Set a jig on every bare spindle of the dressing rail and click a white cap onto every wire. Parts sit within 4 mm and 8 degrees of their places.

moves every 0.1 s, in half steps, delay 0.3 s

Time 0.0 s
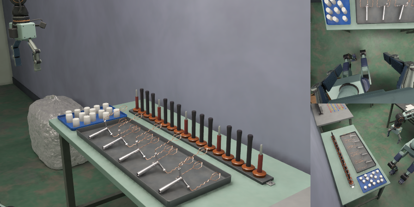C519 R369583621501600500574500432138e286494598

hold
B500499500
B501497500
B501494500
B502490500
B502486500
B503483500
B503481500
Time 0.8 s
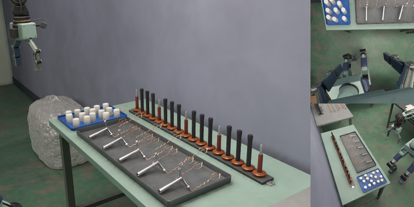C519 R370583620501600500574500432138e287494597

B504478500
B505476500
B505473500
B505471500
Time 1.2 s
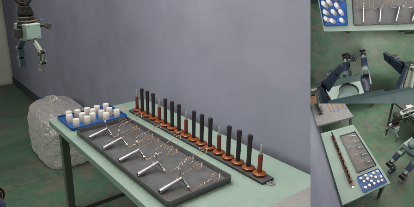C519 R376583616501600500574500432138e293494593

B506469500
B506467500
B506465499
B506463499
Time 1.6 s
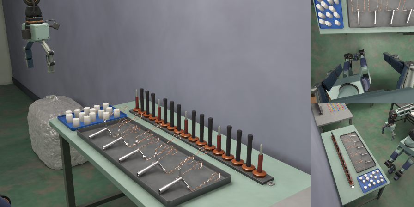C519 R386583610501600500574500432138e304494587

B507463500
B507462500
B507462500
B507461500
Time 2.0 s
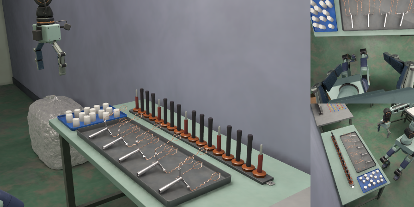C519 R399583602501600500573500432138e317494579

B507461500
B507462500
B507463500
B507463500
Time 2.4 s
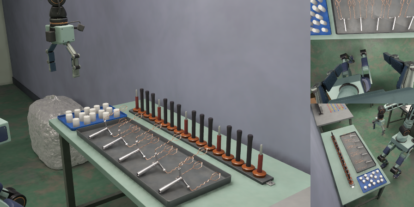C519 R414583593501600500573500432138e331494570

B506464500
B506465500
B506468500
B506470499
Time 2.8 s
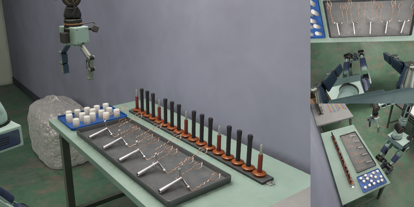C519 R429583584501600500573500432138e346494561

B505471499
B504473500
B504476500
B504479500
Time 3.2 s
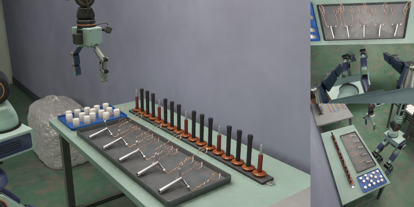C519 R441583576501600500573500432138e358494553

B504482500
B503485500
B502488500
B501491500
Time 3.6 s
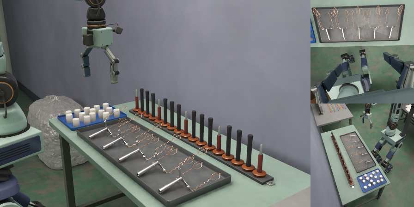C519 R450583570501600500573500432138e368494547

B501494500
hold
hold
hold
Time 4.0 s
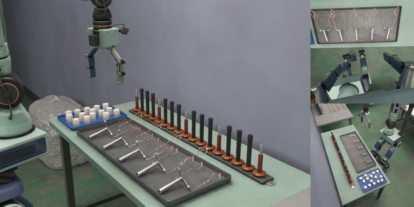C519 R455583566501600500573500432138e372494544

hold
hold
R495510517498502498460
R488522536498504498460
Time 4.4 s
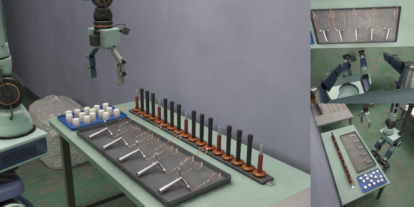C519 R456583566501600500573500432138e373494544

R480534561497504495460
R474544581495506493460
R470550592493508491460
R471550590495508491460
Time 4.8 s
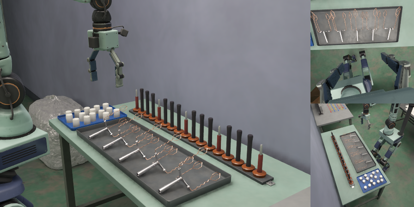C519 R454586572502600499572498431120e373494544

R471552590495508491460
R471552590495508491460
R470552592495506493472
R471550590497506493500
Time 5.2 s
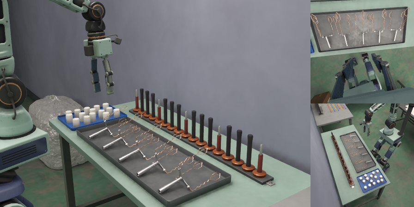C519 R448597592508599494567490427063e377494547

R471550590497508491500
R470550592497508491500
R472550593495508491500
R473550591495508491500
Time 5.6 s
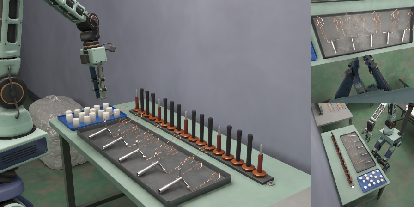C519 R442609612514598488563482424028e387495557

R471552590495508493500
R471552588497508493500
R473556587497508491500
R476562585497506491500
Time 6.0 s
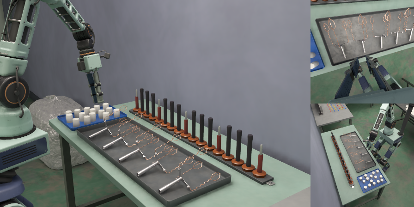C519 R436620633519597483557475422028e397501575

R482570574497506493500
R488572557497506493500
R497556528
R505538505
